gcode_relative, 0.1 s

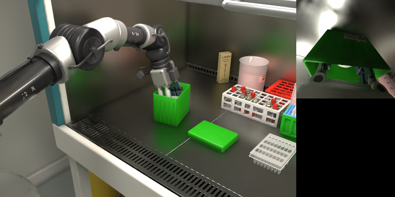R 482 533 38, 28 -6 -96, 49 87 9, 61. Camera 374 -407 562, 1 89 -46, 100 -3 -3

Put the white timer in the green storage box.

G91 G1 X0.0 Y0.0 Z0.0 A0.0 B0.0 C0.0 S52.8
